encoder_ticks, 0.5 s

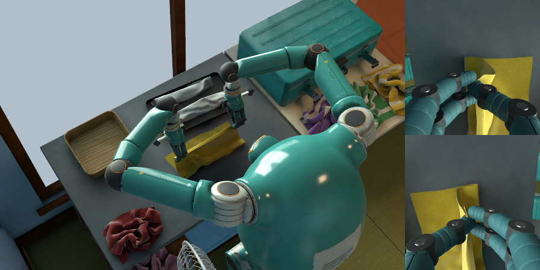R joints 86 40 -74 95 100 -90 -107, 387 -57 892, -31 1 -95, -95 1 31, 0, tips 0 -5 145, 12 3 146, -12 5 147. L joints 77 60 -69 107 -82 93 61, 377 197 892, -30 1 -95, 95 -1 -30, 0, tips 0 3 144, 12 -4 147, -12 3 145. Torso joints 474. Base. Camera -393 620 2466, 43 -29 -85, -53 -85 2
3028,2501,1203,3127,3188,1027,829,0,0,-5,145,12,3,146,-12,5,147,2922,2735,1264,3260,1118,3101,2745,0,0,3,144,12,-4,147,-12,3,145,474,0,0,2048

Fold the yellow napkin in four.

3001,2437,1190,2958,3192,1011,712,0,0,20,129,12,-16,135,-12,-18,134,2907,2664,1239,3113,1115,3112,2660,0,0,-20,130,12,19,135,-12,18,135,474,0,0,2048
